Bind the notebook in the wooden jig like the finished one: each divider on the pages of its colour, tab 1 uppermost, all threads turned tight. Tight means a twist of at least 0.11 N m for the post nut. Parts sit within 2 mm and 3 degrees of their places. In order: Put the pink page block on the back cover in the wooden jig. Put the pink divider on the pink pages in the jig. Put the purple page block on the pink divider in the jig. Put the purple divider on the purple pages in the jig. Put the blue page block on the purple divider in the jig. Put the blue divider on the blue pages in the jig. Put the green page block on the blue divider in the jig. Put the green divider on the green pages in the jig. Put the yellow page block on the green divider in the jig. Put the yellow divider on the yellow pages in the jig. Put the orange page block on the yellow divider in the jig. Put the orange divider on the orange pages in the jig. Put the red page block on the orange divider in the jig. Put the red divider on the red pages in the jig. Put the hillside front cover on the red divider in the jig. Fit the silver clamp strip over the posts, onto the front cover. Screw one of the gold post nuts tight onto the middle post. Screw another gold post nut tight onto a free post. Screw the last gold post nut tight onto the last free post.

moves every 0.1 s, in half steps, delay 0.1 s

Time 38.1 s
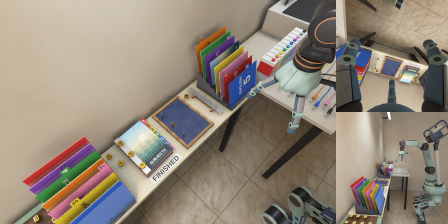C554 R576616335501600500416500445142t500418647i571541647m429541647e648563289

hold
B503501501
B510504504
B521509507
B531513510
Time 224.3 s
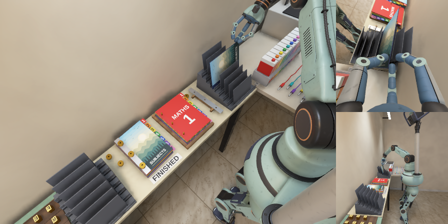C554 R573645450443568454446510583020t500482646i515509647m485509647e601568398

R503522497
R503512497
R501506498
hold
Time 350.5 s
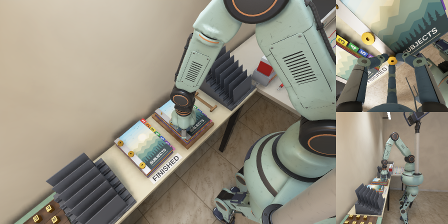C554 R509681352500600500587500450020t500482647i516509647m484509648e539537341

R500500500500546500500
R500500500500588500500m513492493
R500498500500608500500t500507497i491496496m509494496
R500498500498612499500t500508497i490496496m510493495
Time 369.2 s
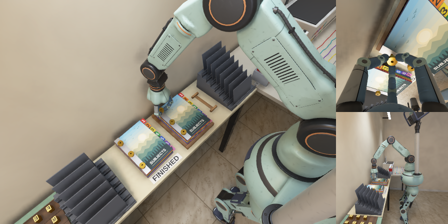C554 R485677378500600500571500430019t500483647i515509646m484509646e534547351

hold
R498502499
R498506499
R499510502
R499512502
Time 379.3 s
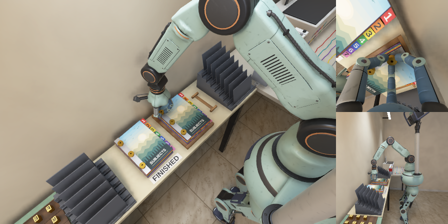C554 R485681377500600500532500595018t500483646i515507646m484507646e532549352

R499498502502404501500t500502499i497499499m503499499
R499498502500386500500t500499500i502500500m500501500
R501498502500382500500t500497500i503501500m498502500
R501500502500384500500i503501500
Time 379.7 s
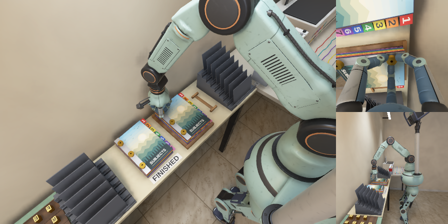C554 R485681377500600500477500597021t500482646i515509647m482507646e532549352

R500500500502388501500m499501500
R500500500502386501500
R500500500501386498500
R500500500501388498500
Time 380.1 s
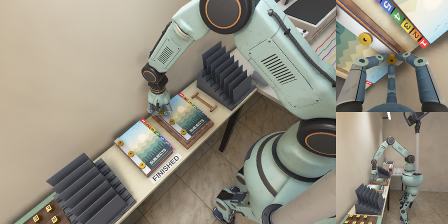C554 R485681378499600500411499546025t500480646i518510647m481509646e532549352

R500500500500388500500t500499500
R500500500500386500500m500501500
R500500500502386501500i501501500
R500500500502388501500
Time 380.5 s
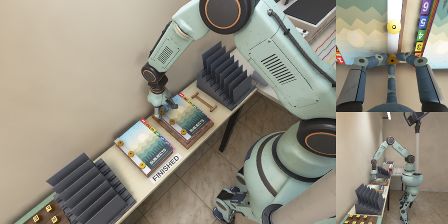C554 R485681378500600499407499463026t500479646i518510647m482509646e532549352

R500500500501388498500
R500500500501388498500m499501500
R500500500502388501500
R500500500502388501500
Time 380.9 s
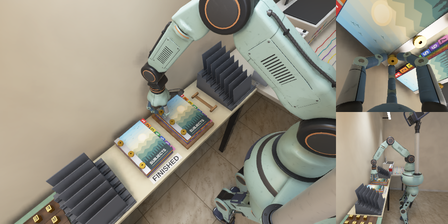C554 R485681378500600499457500410027t500479646i519510647m482510646e532549352

R500500500501386498500
R500500500501388498500
R500500500500394500500
R500500500500434500500
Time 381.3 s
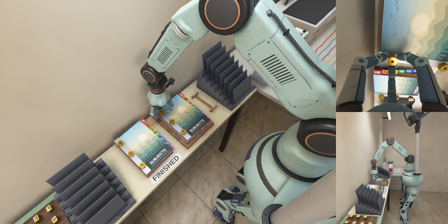C554 R485681378501600500539499408028t500479646i519511647m481511646e532549352

hold
hold
R500500500500500500500
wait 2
Rt500504500i495498500m504498500
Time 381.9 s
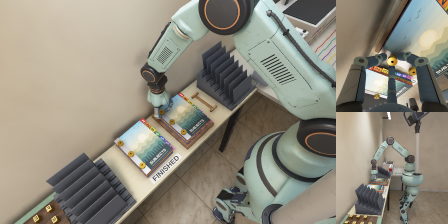C554 R485681378501600500572499431028t500479646i519511647m481511646e532549352

hold
Rt500504500i495498500m504498500
Rt500504500i495497500m500501500
Rt500501500i499499499m501500499
Rt500503498i494497497m507497497
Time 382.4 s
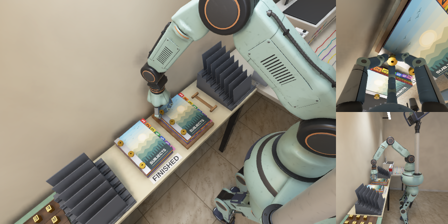C554 R485681378501600500572499431021t500483647i515509648m482510647e532549352

Rt500506497i490494494m511494495
hold
R500500500500508500500i491495495
R500500500500548500500
R500500500499590502500
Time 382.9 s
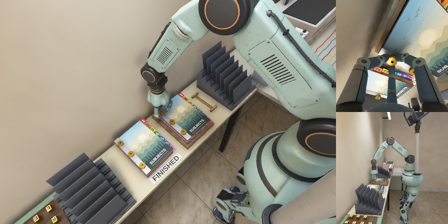C554 R485681378501600500567499426018t500484646i515508646m484509646e532550352

R500498500499608502500t500506497i490496495
R500498500500614500500t500507496i488495494m510493495
R498500499500612500500t500508496i487495493m511492494
R498498499500612500500i486495493
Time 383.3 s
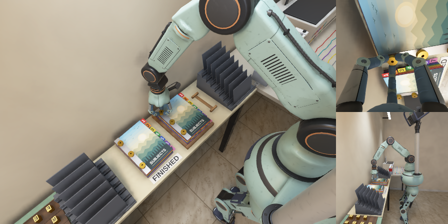C554 R485681378500600500492500400018t500484646i515508646m485509646e532549352

R500498500499612502500t500509496
R498498501499614502500
R498498501498614501500
R498498501498614499500
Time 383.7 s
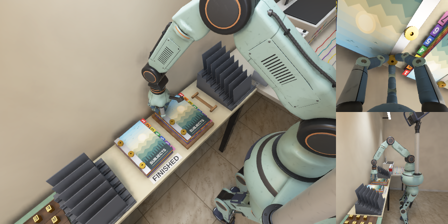C554 R485681377500600500420500440018t500484646i515508646m485508646e532549352

R498498501500614500500
R498498501499612502500
R498498501499614502500
R498498501500614500500
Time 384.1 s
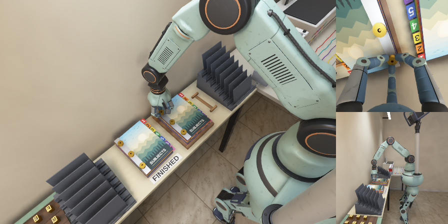C554 R485681377500600500402500521018t500483646i515508646m485508646e532549352

R498498501500614500500
R497498503499612502500
R499498504499614502500
R499498504499612502500
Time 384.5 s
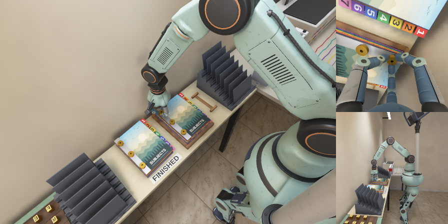C554 R485681377500600500452500588018t500483646i515507646m485507646e532549352

R499498502500612500500
R499498502500604500500
R499498502500566500500
hold
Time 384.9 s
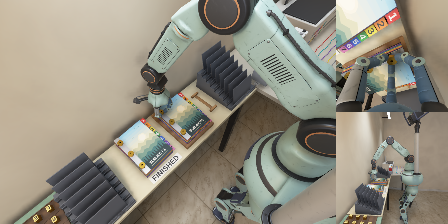C554 R485681377500600500527500596018t500483646i515507646m484507646e532549352

hold
hold
R499498502502452501500t500505498i493498497m505497498
R499498502502406501500t500499500i500499500m501500500
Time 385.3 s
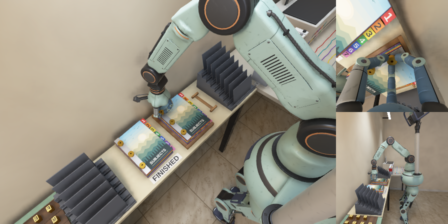C554 R485681377500600500528500596018t500483646i514508646m484507646e532549352

R501498502500388500500t500498500i502500500m499502500
R501500502500384500500t500497500i503501500m498503500
R499500502500384500500
R500500500501386498500m499501500
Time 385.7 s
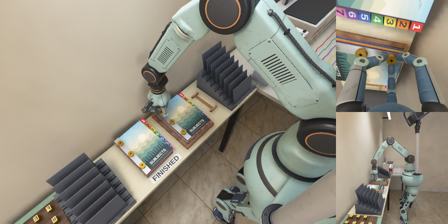C554 R485681378499600500447500585024t500479646i517509647m482509646e532549352

R500500500501388498500i501500500
R500500500500386500500i502501500
R500500500500386500500m500501500
R500500500502388501500
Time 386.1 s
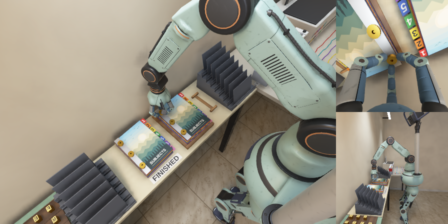C554 R485681378500600500401500516026t500479646i518510647m481509646e532549352

R500500500502386501500t500499500
R500500500501386498500i500501500
R500500500501386498500m500501500
R500500500500386500500
